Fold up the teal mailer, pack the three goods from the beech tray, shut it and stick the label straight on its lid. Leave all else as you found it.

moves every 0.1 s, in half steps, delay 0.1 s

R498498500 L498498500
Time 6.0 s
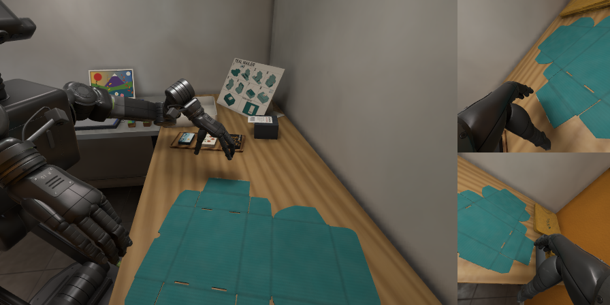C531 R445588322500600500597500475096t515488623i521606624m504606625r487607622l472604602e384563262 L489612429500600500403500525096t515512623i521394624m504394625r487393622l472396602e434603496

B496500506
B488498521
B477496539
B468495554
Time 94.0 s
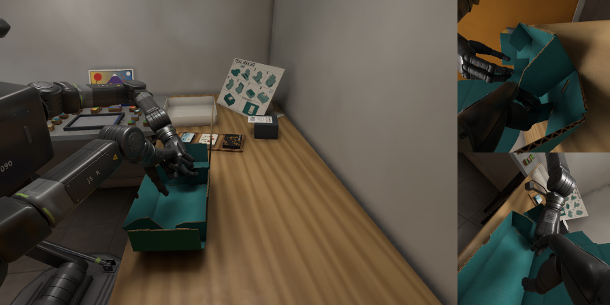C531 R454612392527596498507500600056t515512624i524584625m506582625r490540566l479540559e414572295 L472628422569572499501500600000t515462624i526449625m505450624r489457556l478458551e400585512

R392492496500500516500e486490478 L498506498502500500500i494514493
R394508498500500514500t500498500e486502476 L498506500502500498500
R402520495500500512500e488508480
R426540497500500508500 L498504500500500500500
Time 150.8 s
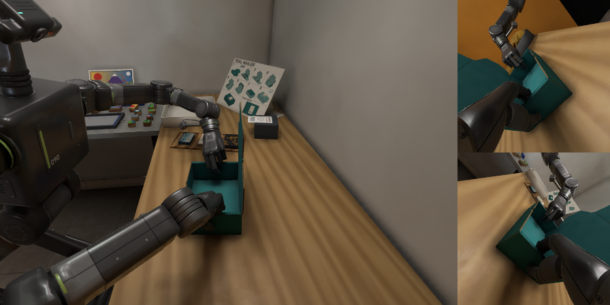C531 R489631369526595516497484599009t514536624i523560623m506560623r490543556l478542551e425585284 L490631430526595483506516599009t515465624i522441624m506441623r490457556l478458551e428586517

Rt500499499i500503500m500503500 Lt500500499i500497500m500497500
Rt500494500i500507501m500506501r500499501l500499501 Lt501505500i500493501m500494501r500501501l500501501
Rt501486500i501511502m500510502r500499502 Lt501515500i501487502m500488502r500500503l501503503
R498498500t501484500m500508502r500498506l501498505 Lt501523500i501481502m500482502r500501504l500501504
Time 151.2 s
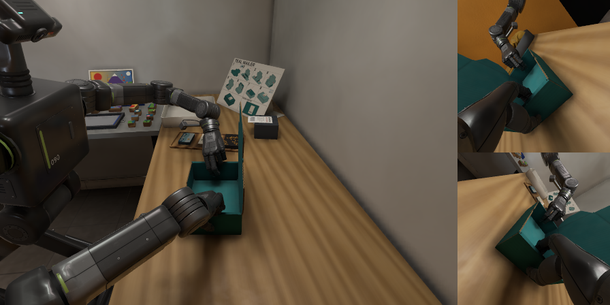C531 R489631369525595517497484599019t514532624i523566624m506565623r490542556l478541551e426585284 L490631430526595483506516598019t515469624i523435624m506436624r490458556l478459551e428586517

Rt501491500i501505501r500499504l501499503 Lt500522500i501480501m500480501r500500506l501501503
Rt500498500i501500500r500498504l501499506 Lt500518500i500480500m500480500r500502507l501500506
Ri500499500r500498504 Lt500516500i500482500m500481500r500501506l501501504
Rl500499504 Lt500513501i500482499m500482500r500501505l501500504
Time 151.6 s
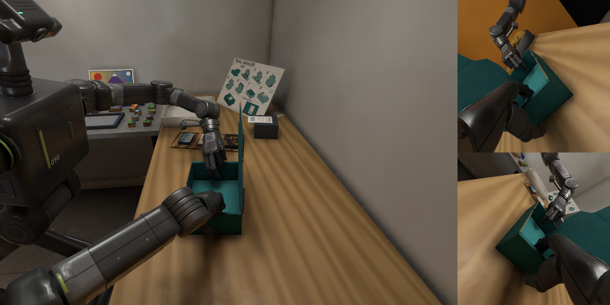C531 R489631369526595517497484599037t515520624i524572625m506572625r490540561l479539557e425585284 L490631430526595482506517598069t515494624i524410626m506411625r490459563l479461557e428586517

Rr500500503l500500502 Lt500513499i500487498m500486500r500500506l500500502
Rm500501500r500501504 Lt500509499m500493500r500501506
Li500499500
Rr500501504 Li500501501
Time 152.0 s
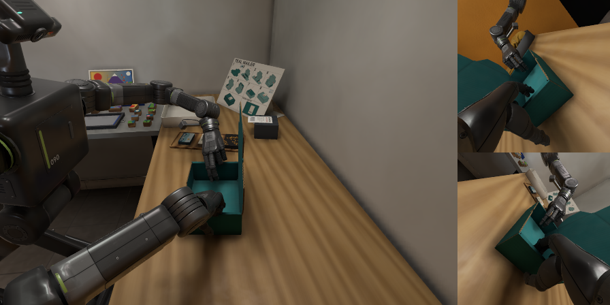C531 R489630369526595517497483599036t515521624i524572625m506572625r490539565l478539559e425585284 L490630430526595482506517598096t515509624i524394624m506395625r490461566l478461560e428586517

Rr500501504
hold
hold
R498498502498500502500r500501503 L498502500502500502500r499499503
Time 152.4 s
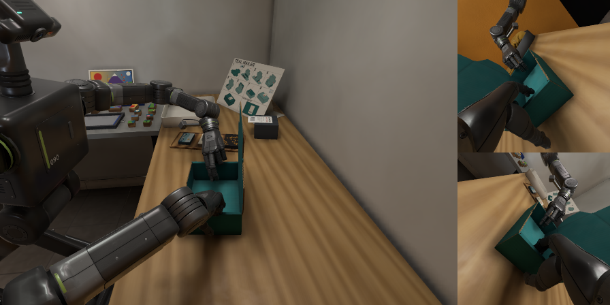C531 R489630369526595517497483599036t515521624i524572625m506573625r490540566l478539560e425585284 L490630430526595482506517598096t515511623i523398625m506395625r490461567l478461560e428586517

R498478504488502504500 L494484496512498504500
R496450506478504506500r500501502 L490460492522494506500r500498503
R490416504478504510500r500501500 L486426494522494510500r500499501
R480402496486506516500r500500498 L482408506516494514500r500500498
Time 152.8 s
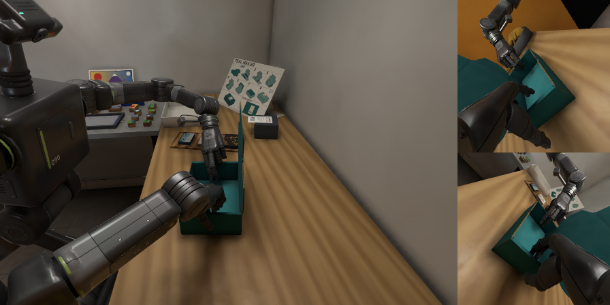C531 R489622369522597506499494600036t515521624i524572625m506573625r490541569l478539559e429579286 L489623429523597493502506600096t515511623i523398625m506395625r490460570l478461560e431580515

R476408482492516516500e500446496 L484412524508488516500r500500498e500450504
R478420468496526514500 L487426540504478514500r500500498
R483442458498534510500r500499499 L495456554500468510500r500500498
R487458454500536508500 L501478562498464506500
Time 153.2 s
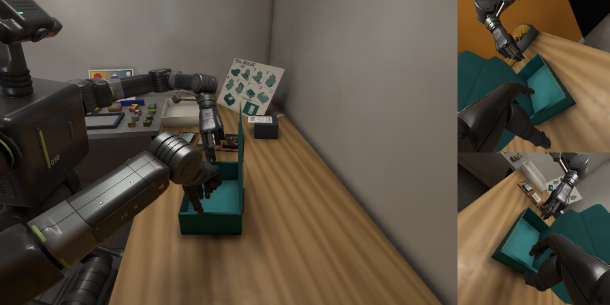C531 R484606364513599499515499599036t515521624i524572625m506573625r490541567l478539559e426570283 L486609437514599499488503599096t515511623i523398625m506395625r490460568l478461560e428572518

R489468454502538506500 L503492564498462506500
R487468454502538504500 L503492564498462504500
R487470452500540504500 L505494564498462502500
R489470454500536504500 L507494564496462502500
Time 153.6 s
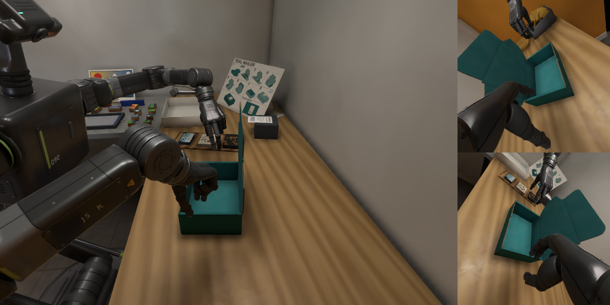C531 R482600354509600497542499591036t515521624i524572625m506573625r490540567l478539559e418567277 L487608450511599501462504592096t515511623i523398625m506395625r490460567l478461560e419571525

R492482472500522502500 L509498562496462502500
R496492488 L513500562498462504500e464492521
R498498500500502500500 L519504562498462504500
L523504564498462502500
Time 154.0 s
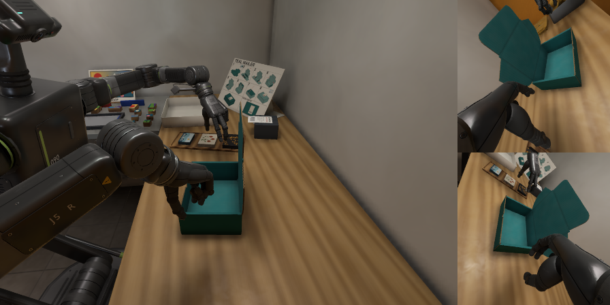C531 R481598350508600496551499586036t515521624i524572625m506573625r490540566l478539559e415566275 L490608462508600501439504579096t515511623i523398625m506395625r490460567l478461560e412570529

L525508562498462502500
L525508562498462502500
L527510560498462504500
L527510560498464502500
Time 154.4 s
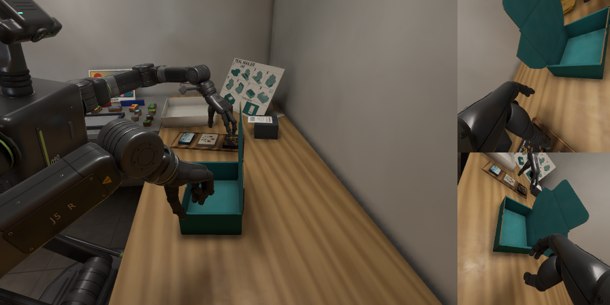C531 R481598350508600496551499586036t515521624i524572625m506573625r490540566l478539559e415566275 L496610475506600501420504560096t515511623i523398625m506395625r490460567l478461560e409571531

L527510560496462502500
L527510562496462502500
L527510562498462504500
L527508560498462502500
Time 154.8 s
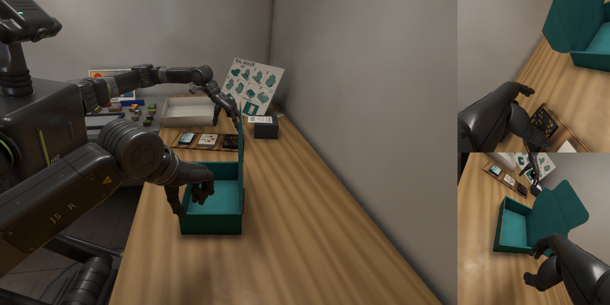C531 R481598350508600496551499586036t515521624i524572625m506573625r490540566l478539559e415566275 L501612488504600500407504537096t515511623i523398625m506395625r490460567l478461560e407572532

L527508558498462502500e504494498
L525508558498464502500
L517504536500478502500
L506500514500492500500
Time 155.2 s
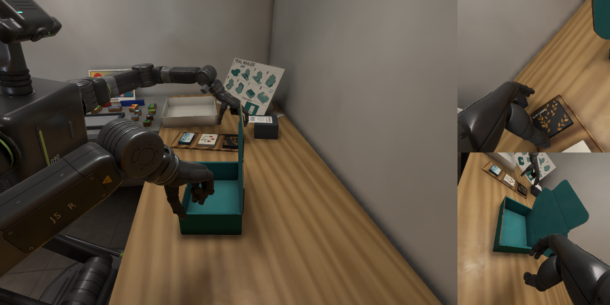C531 R481598350508600496551499586036t515521624i524572625m506573625r490540566l478539559e415566275 L506614499502600498401502515096t515511623i523398625m506395625r490460567l478461560e408571531

hold
hold
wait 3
R498500498 L496496498
L496496496
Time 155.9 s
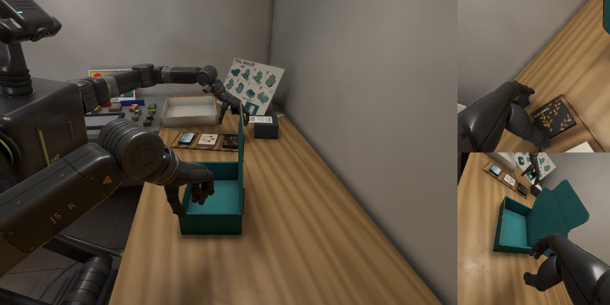C531 R481598350508600496551499586036t515521624i524572625m506573625r490540566l478539559e415566275 L507614499502600499401503514096t515511623i523398625m506395625r490460567l478461560e408571531

hold
hold
R498498498
hold
L498518498
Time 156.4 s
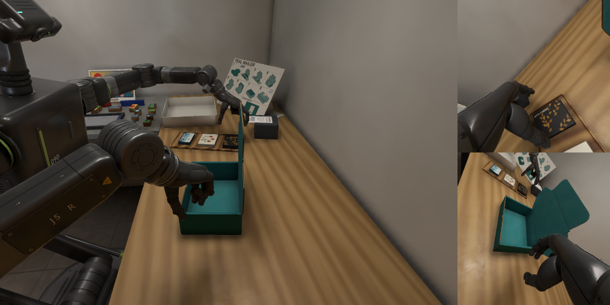C531 R481598350508600496551499586036t515521624i524572625m506573625r490540566l478539559e415566275 L506614498502600499401503514096t515511623i523398625m506395625r490460567l478461560e408571531

L496552496
L496578496
R498498500 L496584496500498500500
L496572498
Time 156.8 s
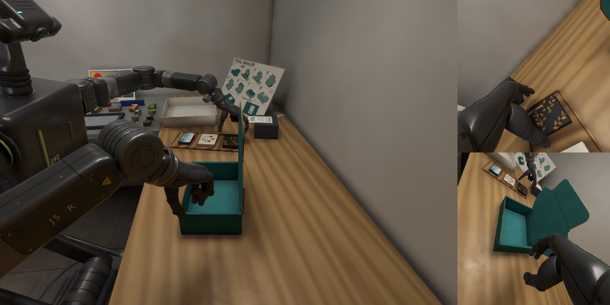C531 R481598350508600496551499586036t515521624i524572625m506573625r490540566l478539559e415566275 L506627498502600499401502514096t515511623i523398625m506395625r490460567l478461560e408575531

L496554498
L498530498
L498512498
hold
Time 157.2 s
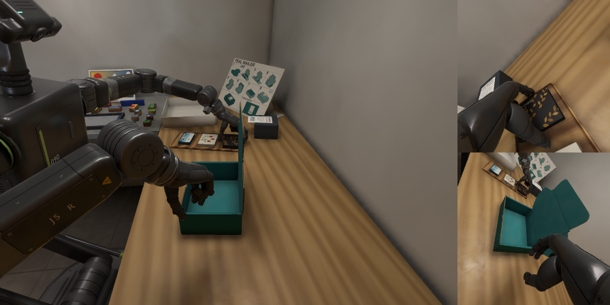C531 R481598350508600496551499586036t515521624i524572625m506573625r490540566l478539559e415566275 L506635497502600498401503514096t515511623i523398625m506395625r490460567l478461560e408577531

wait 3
L498500500i501497499
hold
hold
Lm500501500
hold
Li499500500
Lt500492501i499505501m500505500
hold
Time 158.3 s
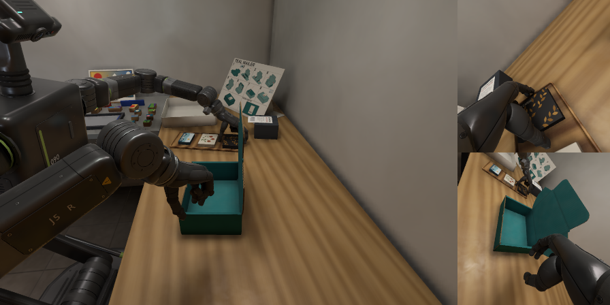C531 R481598350508600496551499586036t515521624i524572625m506573625r490540566l478539559e415566275 L506636498503600499401503514096t515509624i524396625m506396625r490460567l478461560e408577531

Li500505500m500506500
Lt500496500i500505500m500506500
Lt500496500i500505500m500506501
Lt500496500i500506500m500501501
Lt500496500i500501500
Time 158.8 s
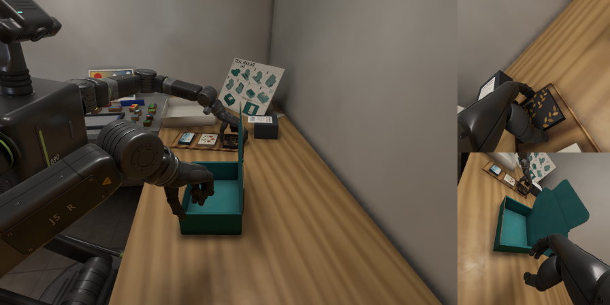C531 R481598350508600496551499586036t515521624i524572625m506573625r490540566l478539559e415566275 L506635498503600498401503514082t515499625i523405625m506399625r490460567l478461560e408577531

Lt500495500
L498500500
Lt500496500m499500500
Lt500496500
Lt500496500
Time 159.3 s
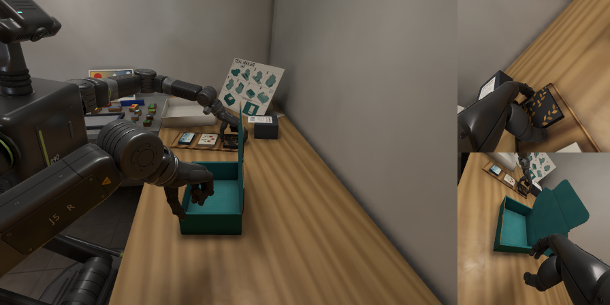C531 R481598350508600496551499586036t515521624i524572625m506573625r490540566l478539559e415566275 L506635498503600499401503514079t515495624i523403625m506399625r490460567l478461560e408577531

Lt500496500i500504500m500503500r500500499
Lt500491500i500507501m500506501r500500497l501500497
Lt500487500i500510502m500509501
Lr500500497
Lt501487499i499511501m500509500r500500497l501500497
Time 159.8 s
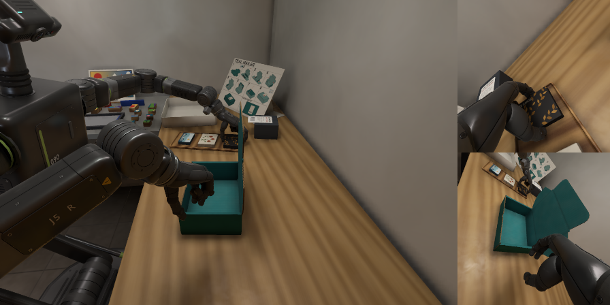C531 R481598350508600496551499586036t515521624i524572625m506573625r490540566l478539559e415566275 L506635498503600498401503514075t515492625i524404625m506400625r490460564l479461557e408577531

Lr500500497
Lt502488499r500500497
Lt502487500r500500497l500500498
L496488500
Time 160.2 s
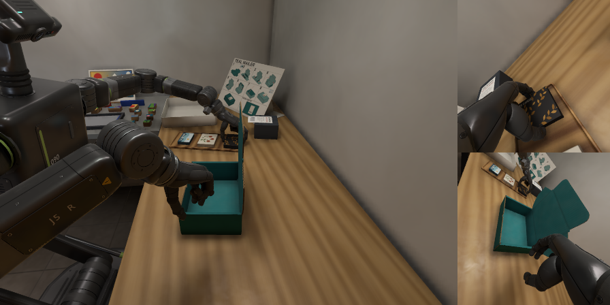C531 R481598350508600496551499586036t515521624i524572625m506573625r490540566l478539559e415566275 L506635498503600499401503514074t514492624i524404625m506402625r490460561l479461555e408577531

L496464500m500506501r500499497l500499498
L498434500e500478502
L500412500e500472502
L496406492t502486499m500503500r500499499l500499499
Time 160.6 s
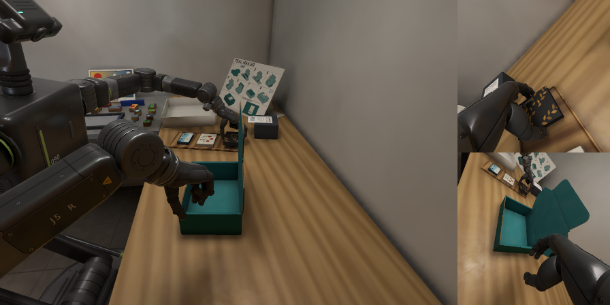C531 R481598350508600496551499586036t515521624i524572625m506573625r490540566l478539559e415567275 L506627498502600499401503514073t515493625i524405625m506404626r490460558l479460552e408574532

L490406480
L479420456
L467444430500498500500r500499499l500499499
L457468409500496500500
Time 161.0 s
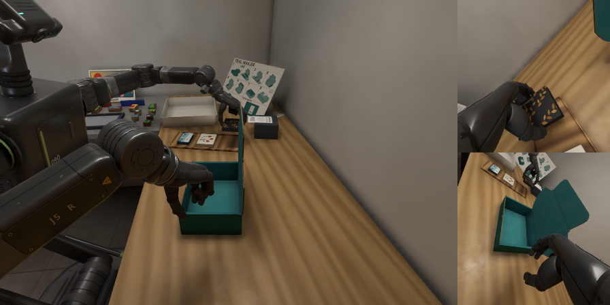C531 R481598350508600496551499586036t515521624i524572625m506573625r490540566l478539559e415567275 L503611492502600499401503513073t516492625i524405625m506404626r490459557l478459552e408570532

L453480401500496500500
L453490399500496502500r499499499e526488486
L455492399e532484482
L459494399500496500500
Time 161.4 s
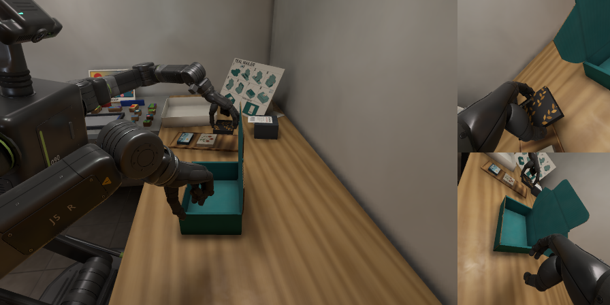C531 R481598350508600496551499586036t515521624i524572625m506573625r490540566l478539559e415566275 L494608473502600499401502510073t516492625i524405625m506404626r490458556l478458551e412568529

L466496395
L476498392500496500500
L488500392
L496500390500496502500e581490433
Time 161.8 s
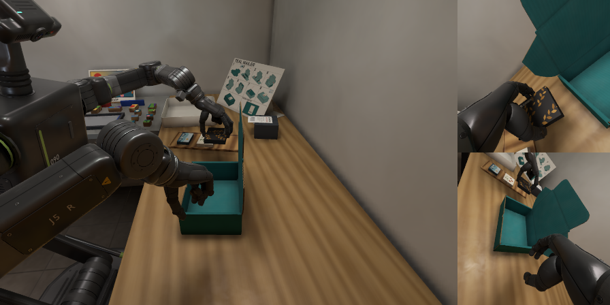C531 R481598350508600496551499586036t515521624i524572625m506573625r490540566l478539559e415566275 L489607452503600499400503508073t516492625i524405625m506404626r490458556l478458551e425567521

L498502390e579488425
L500500392500496500500e575490419
L500502394500496498500e569494413
L500502392498496498500e563494409
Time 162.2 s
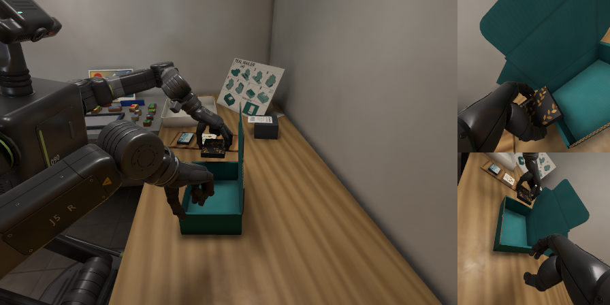C531 R481598350508600496551499586036t515521624i524572625m506573625r490540566l478539559e415566275 L489608429502600499400502505073t516492625i524405625m506404626r490458556l478458551e440565505

L500502390498496500500
L500502392500496500500
L500502392500496500500
L499502416
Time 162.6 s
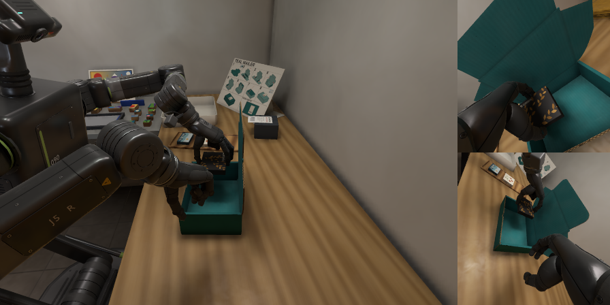C531 R481598350508600496551499586036t515521624i524572625m506573625r490540566l478539559e415566275 L489609407502600499400502502073t516492625i524405625m506404626r490458556l478458551e451565484

L499500458
hold
L498496506t500486499r500499500
hold
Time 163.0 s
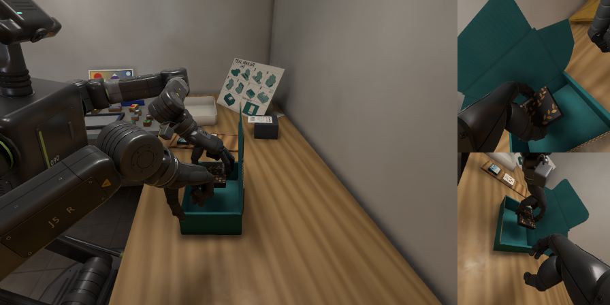C531 R481598350508600497551499586036t515521624i524572625m506573625r490540566l478539559e415566275 L489610399502600499400502502073t516492625i524405625m506404626r490457556l478458551e453565479

hold
hold
L498530502e502512496
Re500494500 L498562502e502526500
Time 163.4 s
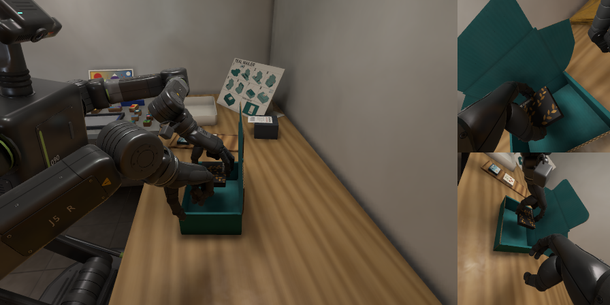C531 R481598350508600497551499586036t515521624i524572625m506573625r490540566l478539559e415566275 L489610398502600499400502502073t515492624i524405625m506404626r490457556l478458551e453565479

L498580502
L498574502
L498570502
L498566502
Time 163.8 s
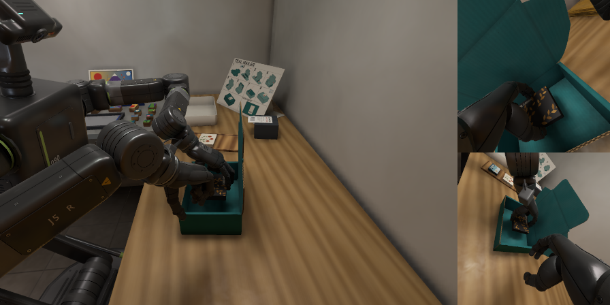C531 R481598350508600497551499586036t515521624i524572625m506573625r490540566l478539559e415566275 L489625399502600499400502502073t515492624i524405625m506404626r490457556l478458551e453574479

L498548500
L498532502e500514496
L498512502
hold
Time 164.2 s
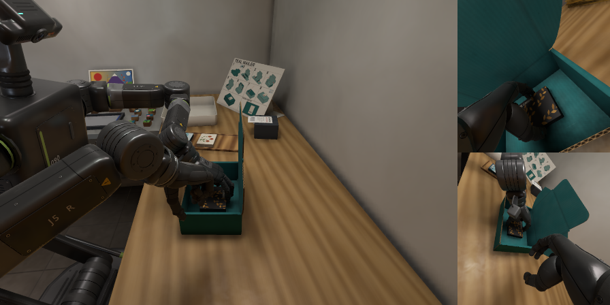C531 R481598350508600497551499586036t515521624i524572625m506573625r490540566l478539559e415566275 L489635399502600499400502502073t515492624i524405625m506404626r490457556l478458551e453578478

hold
hold
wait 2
L500496504
hold
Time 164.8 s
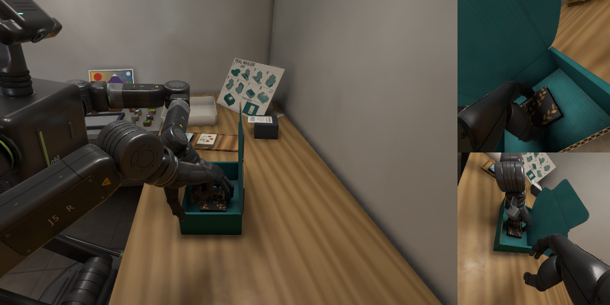C531 R481598350508600497551499586036t515521624i524572625m506573625r490540566l478539559e415566275 L489635399502600499400502502073t515492624i524405625m506404626r490457556l478458551e453578478

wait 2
Lt501493500i499505501m500502500
Lt499500500i500501500m500501500
Lt500501500i500499500m500499500
Lt500501500i500498500m500498500
Lt500501500i500497500m500497500
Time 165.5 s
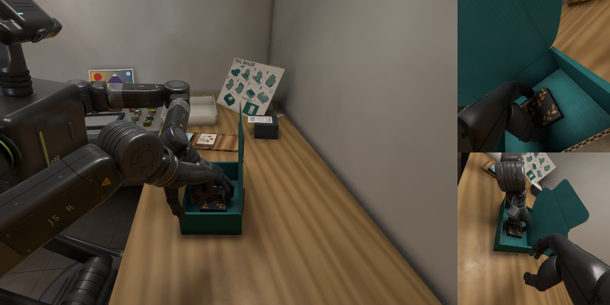C531 R481598350508600497551499586036t515521624i524572625m506573625r490540566l478539559e415566275 L489635399502600499400502502077t515494624i524403625m506402626r490457556l478458551e453578479

Lt500502500i500497500m500497500
Lt500513500i500494500m500493500r500502503l500502503
Lt500514500i500494500m500493500r500501503l500501503
Li500497500r500502506l501502506
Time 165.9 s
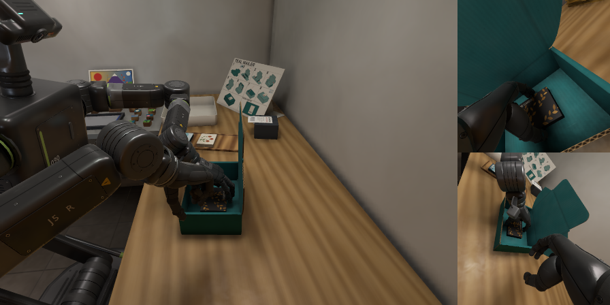C531 R481598350508600497551499586036t515521624i524572625m506573625r490540566l478539559e415566275 L489635399502600499400502502095t515505625i524396625m506396626r490458558l478459553e453578479

Li500501500m500499499r500500504l501500504
L498474502m500502500r500501503l500500503
L498432502i500501500m500503500r500500502l500500502
L498396506r500500502
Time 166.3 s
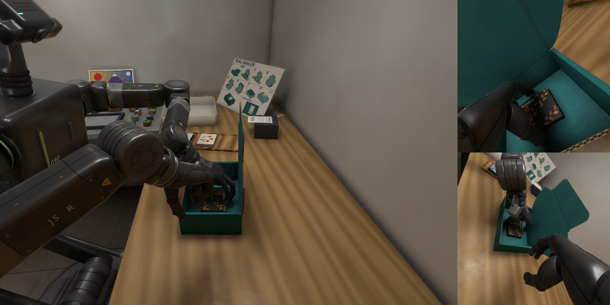C531 R481598350508600497551499586036t515521624i524572625m506573625r490540566l478539559e415566275 L489629399502600499400502502096t515509624i524397625m506396626r490459563l478460557e453575479

L496388512r500500502e496438510
L494402534r500500502l501500501e488444532
L491434568500502500500e475464564
L489468600r500501501e463490591
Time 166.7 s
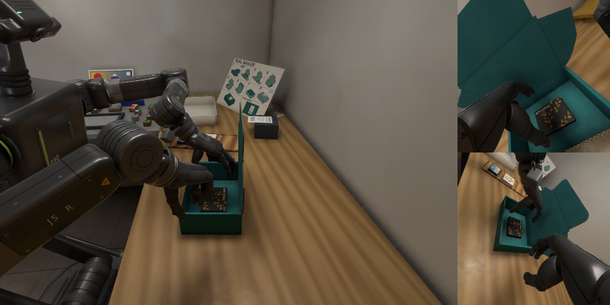C531 R481598350508600497551499586036t515521624i524572625m506573625r490540566l478539559e415565275 L488611405503600499400503502096t515509624i524397625m506397626r490459565l479460559e450565486

L486492612500504500500r500501501l500501501e450502603
L484502616500504500500e440508605
L484506614500504500500e433510601
L484506612500504500500e425512595
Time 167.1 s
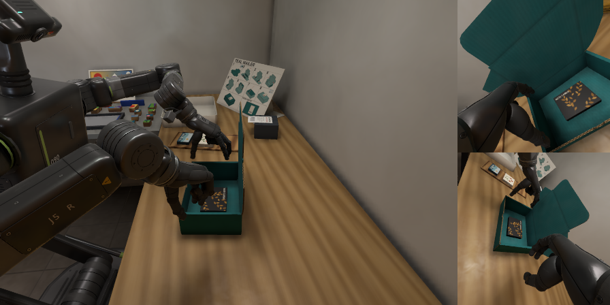C531 R481598350508600497551499586036t515521624i524572625m506573625r490540566l478539559e415566275 L486610428503600499400503505096t515509624i524397625m506397626r490460566l478461560e439566507

L484504612500504500500e417512591
L484504612500504500500e409510585
L484508614
L486506614502504500500
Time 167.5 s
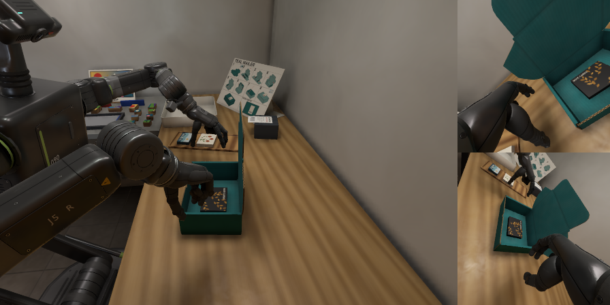C531 R481598350508600497551499586036t515521624i524572625m506573625r490540566l478539559e414565275 L483612451503600498400503507096t515509624i524397625m506397626r490460566l478461560e421568524

L484506612
L484504612500504500500
L484504612
L484506614500504500500
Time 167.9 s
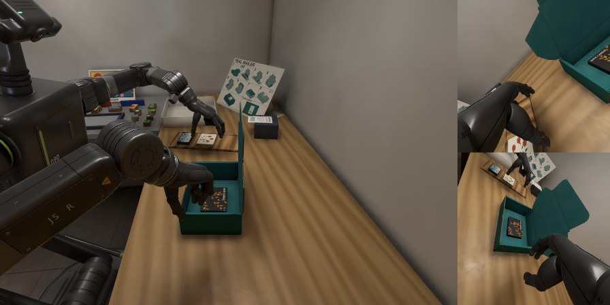C531 R481598350508600497551499586036t515521624i524572625m506573625r490540566l478539559e415565275 L480613473503600499400503510096t515509624i524397625m506397626r490460566l478461560e400570535

L486504612500504500500
L486504612500504500500
L484504612
L487504590502502500500
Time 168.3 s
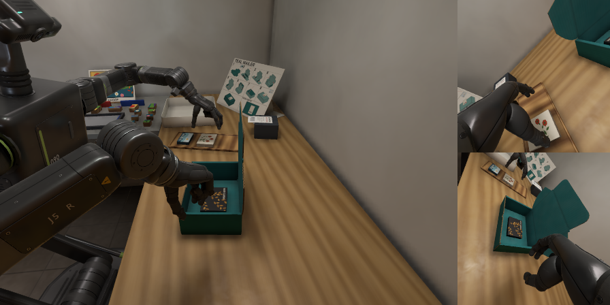C531 R481598350508600496551499586036t515521624i524572625m506573625r490540566l478539559e415565275 L477615496503600498401503512096t515509624i524397625m506397626r490460566l478461560e383571538

L491502546
L498498510
hold
L500498498500500500500
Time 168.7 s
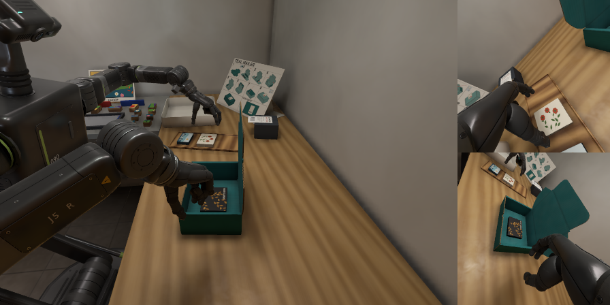C531 R481598350508600496551499586036t515521624i524572625m506573625r490540566l478539559e415565275 L477615502502600499401503513096t515509624i524397625m506397626r490460566l478461560e380571539

L498498498
L498504498
L498534498500502500500
L500566496
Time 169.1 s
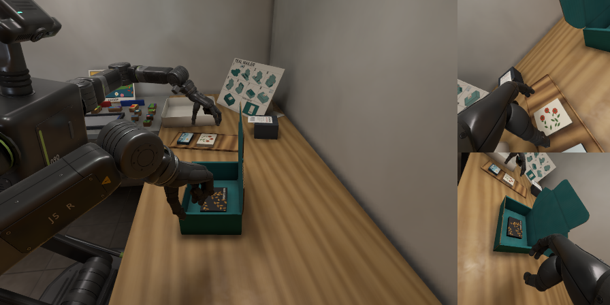C531 R481598350508600496551499586036t515521624i524572625m506573625r490540566l478539559e415565275 L477617502503600499401503513096t515509624i524397625m506397626r490460566l478461560e380571539

L500584496500502500500
L500578496
L498562498
L498544500
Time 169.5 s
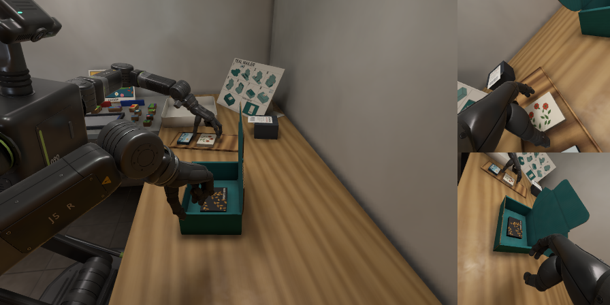C531 R481598350508600496551499586036t515521624i524572625m506573625r490540566l478539559e415565275 L477634501502600499401502514096t515509624i524397625m506397626r490460566l478461560e381573539

L498520500
L498506498
hold
hold
hold
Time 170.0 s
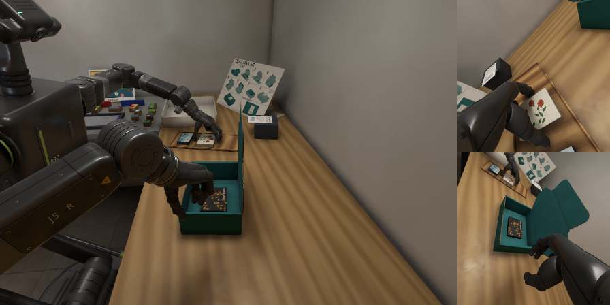C531 R481598350508600496551499586036t515521624i524572625m506573625r490540566l478539559e415565275 L477636501502600499401503514096t515509624i524397625m506397626r490460566l478461560e382573539

hold
L498498498
L498498496t501500500
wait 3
Lt500493501i500507501m500504500
hold
